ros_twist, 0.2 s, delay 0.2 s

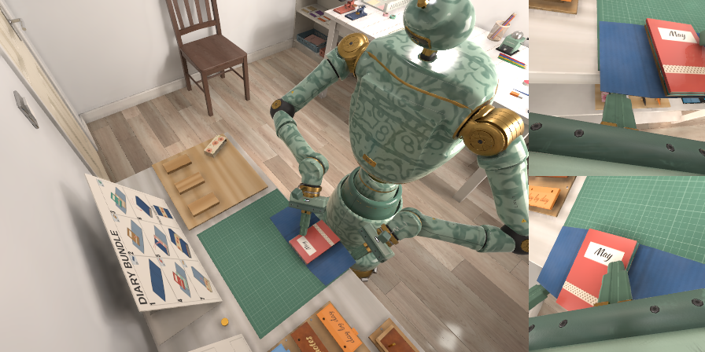R 526 69 34, 50 48 -72, 54 -83 -17, 0. L 450 213 -11, 80 -19 -57, -23 -97 0, 0. Base. Camera 879 345 870, -36 -50 -79, -81 58 0

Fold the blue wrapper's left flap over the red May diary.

right_twist: {linear: {x: 0.000, y: 0.000, z: 0.000}, angular: {x: 0.00, y: 0.00, z: 0.00}}
right_gripper: {position: 0.000}
left_twist: {linear: {x: 0.005, y: 0.004, z: 0.068}, angular: {x: 0.00, y: 0.00, z: -0.02}}
left_gripper: {position: 0.000}
cmd_vel: {linear: {x: 0.000, y: 0.000}, angular: {z: 0.00}}
